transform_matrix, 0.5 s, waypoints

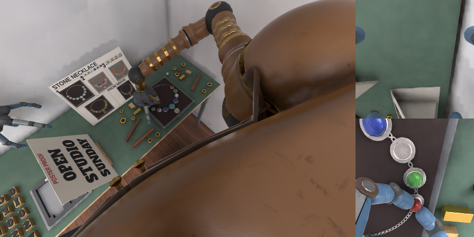R 546 -150 33, 0 0 -100, 50 87 0, 12, tips 0 -16 163, 130 0 169, 0 16 163, -130 0 169. L 737 418 167, 2 -20 -98, 68 72 -13, 190, tips 0 105 179, 105 0 179, 0 -105 179, -105 0 179. Base. Camera 84 -35 810, 31 -25 -92, -61 -79 0
right matrix: -0.865 0.501 -0.004 0.546 0.501 0.865 0.005 -0.150 0.006 0.003 -1.000 0.033; gripper: 0.012; thumb: 0.000 -0.016 0.163; index: 0.130 0.000 0.169; middle: 0.000 0.016 0.163; ring: -0.130 0.000 0.169
left matrix: -0.731 0.683 0.022 0.737 0.665 0.718 -0.204 0.418 -0.155 -0.135 -0.979 0.167; gripper: 0.190; thumb: 0.000 0.105 0.179; index: 0.105 0.000 0.179; middle: 0.000 -0.105 0.179; ring: -0.105 0.000 0.179
base: 0.000 0.000 0.000

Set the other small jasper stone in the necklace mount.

right matrix: -0.866 0.501 -0.003 0.547 0.501 0.866 0.005 -0.150 0.005 0.002 -1.000 0.030; gripper: 0.008; thumb: 0.000 -0.014 0.162; index: 0.134 0.000 0.167; middle: 0.000 0.013 0.161; ring: -0.134 0.000 0.166
left matrix: -0.731 0.683 0.021 0.737 0.665 0.718 -0.203 0.418 -0.154 -0.134 -0.979 0.167
